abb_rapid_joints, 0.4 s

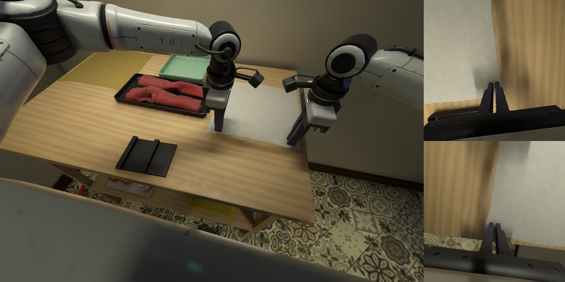R joints 84 34 -84 92 85 -92 148, 493 -150 13, 1 1 -100, 100 1 1, 8. L joints 99 22 -105 88 -81 78 -25, 490 84 13, 0 0 -100, -100 -1 0, 7. Torso joints 314. Base. Head 14 54. Camera 140 18 423, 57 14 -81, 25 -97 0
T_ROB_R: MoveAbsJ [83.5,33.7,-84.0,92.4,84.7,-91.9,147.5], vmax, fine, tool0;
T_ROB_R: g_MoveTo 7.6;
T_ROB_L: MoveAbsJ [98.7,22.2,-105.1,88.0,-81.4,78.3,-25.3], vmax, fine, tool0;
T_ROB_L: g_MoveTo 6.8;
Set_torso [314.1];
Set_base [0.0,0.0,0.0];
Set_head [14.4,54.3];

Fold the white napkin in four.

T_ROB_R: MoveAbsJ [83.0,34.9,-83.9,95.3,84.9,-92.2,149.3], vmax, fine, tool0;
T_ROB_R: g_MoveTo 8.9;
T_ROB_L: MoveAbsJ [98.8,23.1,-105.4,91.0,-81.7,78.1,-23.3], vmax, fine, tool0;
T_ROB_L: g_MoveTo 8.6;
